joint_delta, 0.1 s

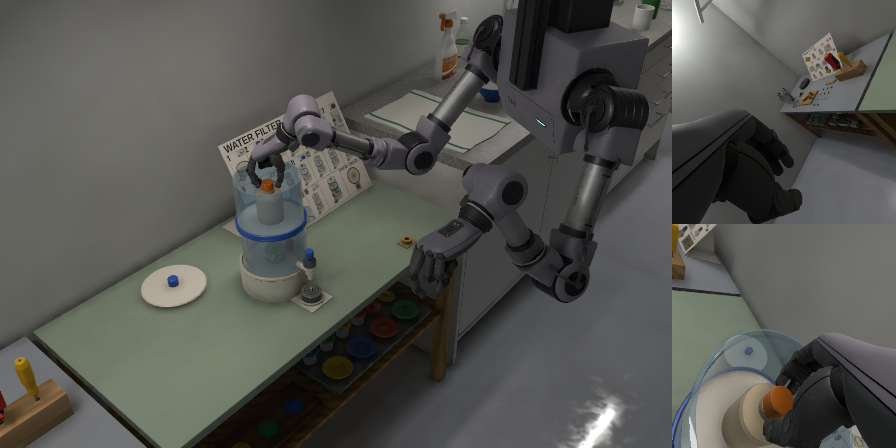R joints 36 -4 83 -21 -86 25, 641 -288 328, 0 0 -100, 88 -48 0, 36, tips 15 21 124, 23 73 125, 5 72 125, -12 42 60, -27 38 55. L joints 17 15 133 0 -98 0, 494 360 437, 25 26 -93, -97 -1 -26, 24, tips 15 -27 124, 22 -67 126, 5 -66 125, -11 -40 66, -27 -38 59. Torso joints 561. Base. Camera 945 1213 1245, -25 -78 -57, -95 33 -3

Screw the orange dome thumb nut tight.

R491572551743496243499t500501500i500499500m500500500r500499505l500500503 L500499500499500499501t500500500i500500500m500500500r500500500l500500500 B500500500
